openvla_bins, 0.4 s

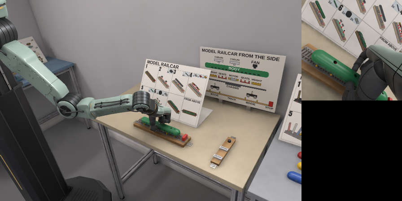R 46 133 1122, 9 84 53, 63 -46 62, 17, tips 23 31 129, 24 80 130, 8 54 75, -14 52 68. Base. Camera 723, -12 -86 -51

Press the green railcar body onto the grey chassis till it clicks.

128 130 129 128 128 128 5 128 128 128 128 128 128 128 128 128 128 128 128 128 128 128
